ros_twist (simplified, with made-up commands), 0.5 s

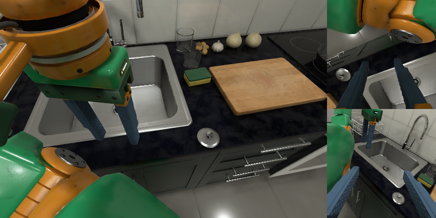R 215 -85 1199, 9 95 -30, 99 -5 16, 80. L 169 173 1127, 1 -2 -100, -46 89 -2, 45. Camera 113 43 1340, 51 36 -78, 58 -82 0

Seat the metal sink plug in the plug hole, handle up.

right_twist: {linear: {x: 0.000, y: 0.000, z: 0.000}, angular: {x: 0.00, y: 0.00, z: 0.00}}
right_gripper: {position: 0.080}
left_twist: {linear: {x: 0.069, y: -0.026, z: -0.058}, angular: {x: -0.11, y: -0.03, z: 0.71}}
left_gripper: {position: 0.045}
